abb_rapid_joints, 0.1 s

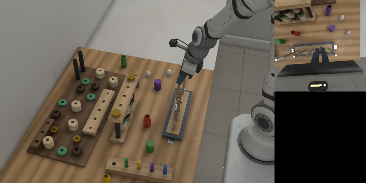R joints 35 6 141 28 21 -60, 383 -183 149, 29 0 -96, 0 -100 0, 9. Torso joints 509. Base. Camera 274 777 1082, 19 -66 -72, -96 -27 -1
MoveAbsJ [35.4,6.4,140.5,27.9,21.3,-60.2], vmax, fine, tool0;
g_MoveTo 9.0;
Set_torso [508.6];
Set_base [0.0,0.0,0.0];

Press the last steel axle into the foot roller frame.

MoveAbsJ [35.3,6.9,140.6,28.6,20.8,-60.9], vmax, fine, tool0;
g_MoveTo 0.0;
